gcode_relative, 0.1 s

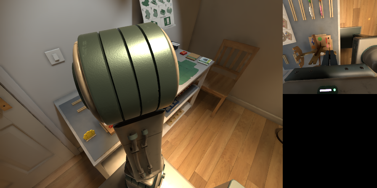R 356 -127 220, 0 -1 -100, -100 -1 0, 4. Base. Camera -18 93 685, 51 -50 -70, -70 -71 0

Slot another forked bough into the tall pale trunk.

G91 G1 X-3.6 Y9.6 Z-4.5 A0.0 B0.0 C0.0 S0.0
